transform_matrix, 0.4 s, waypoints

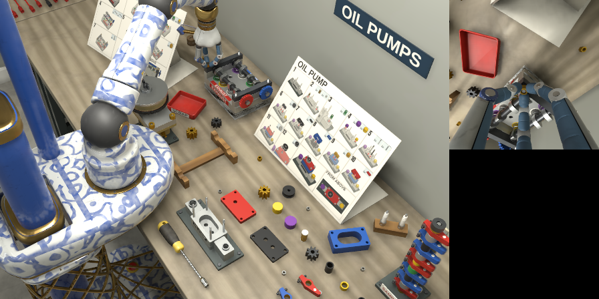R 552 325 117, 0 0 -100, 98 20 0, 9, tips 0 -13 147, 10 7 147, -11 6 147. Base. Camera -187 -869 1236, 38 55 -74, 83 -56 1
matrix: -0.201 0.980 -0.004 0.552 0.980 0.201 -0.004 0.325 -0.003 -0.004 -1.000 0.117; gripper: 0.009; thumb: 0.000 -0.013 0.147; index: 0.010 0.007 0.147; middle: -0.011 0.006 0.147
base: 0.000 0.000 0.000

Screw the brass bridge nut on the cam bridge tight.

matrix: -0.673 0.740 -0.001 0.551 0.740 0.673 -0.005 0.325 -0.003 -0.004 -1.000 0.119; gripper: 0.015; thumb: 0.000 -0.016 0.147; index: 0.014 0.008 0.146; middle: -0.013 0.008 0.146
